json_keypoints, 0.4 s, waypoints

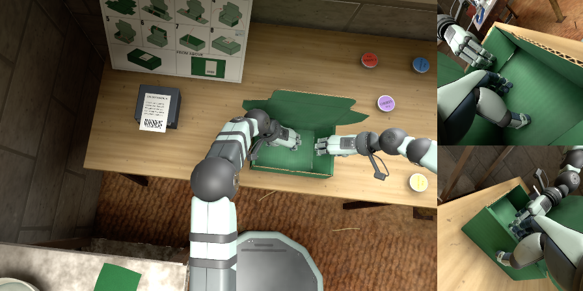R 494 -115 42, 2 12 -99, 11 99 12, 28, tips 13 20 103, 18 61 105, 3 61 105, -10 59 102. L 522 17 14, 1 0 -100, 11 99 0, 58, tips 13 -4 104, 17 -75 105, 3 -74 105, -11 -75 102. Base. Camera 283 216 1040, 22 -1 -97, 1 -100 1
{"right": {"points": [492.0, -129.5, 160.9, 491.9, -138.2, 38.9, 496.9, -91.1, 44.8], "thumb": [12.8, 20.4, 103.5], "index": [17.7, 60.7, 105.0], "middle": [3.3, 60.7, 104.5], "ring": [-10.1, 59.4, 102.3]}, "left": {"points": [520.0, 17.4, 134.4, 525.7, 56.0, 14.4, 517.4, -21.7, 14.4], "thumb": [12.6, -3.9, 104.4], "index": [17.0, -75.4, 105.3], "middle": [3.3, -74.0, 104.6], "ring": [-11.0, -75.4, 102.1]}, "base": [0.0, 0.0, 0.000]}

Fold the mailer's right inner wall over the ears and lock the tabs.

{"right": {"points": [496.4, -100.8, 135.3, 494.6, -127.8, 17.4, 498.1, -97.5, 14.4], "thumb": [13.8, 30.6, 102.0], "index": [17.7, 54.5, 104.0], "middle": [3.3, 57.2, 104.5], "ring": [-10.1, 55.9, 101.3]}, "left": {"points": [516.2, 14.3, 117.8, 522.2, 58.8, -0.5, 513.7, -21.0, -3.7], "thumb": [12.0, -4.4, 104.6], "index": [17.5, -78.4, 105.0], "middle": [3.0, -74.7, 104.7], "ring": [-11.0, -75.6, 102.1]}, "base": [0.0, 0.1, 0.000]}
